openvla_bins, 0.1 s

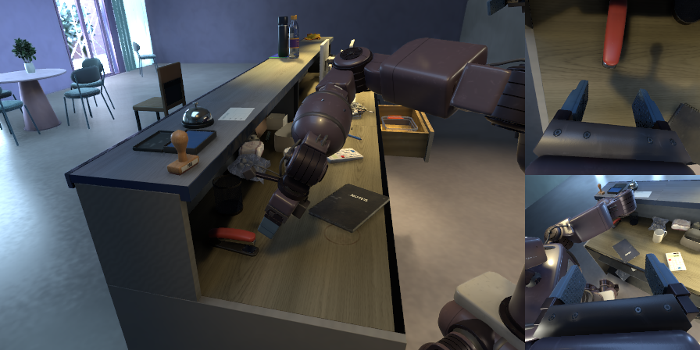R 655 -448 891, -84 53 -13, -35 -35 87, 94. L 27 107 787, -36 73 57, 42 -42 80, 70. Camera 550, -4 -90 -44

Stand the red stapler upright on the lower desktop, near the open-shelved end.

128 128 128 128 128 128 255 120 131 131 127 128 127 190
